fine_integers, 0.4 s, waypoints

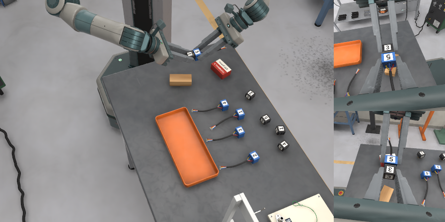R 343 402 161, -53 58 -62, 75 66 -3, 27. L 312 438 159, 50 -58 -64, -74 -67 3, 31. Camera 1205 690 1181, -50 -22 -84, -40 92 0
34291,40203,16060,-9547,-20606,-4292,2677,31171,43750,15899,23363,-10222,10811,3122

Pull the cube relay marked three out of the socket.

35239,39721,15752,-8504,-20277,-4145,0,30856,44262,15765,23472,-10153,10703,2121
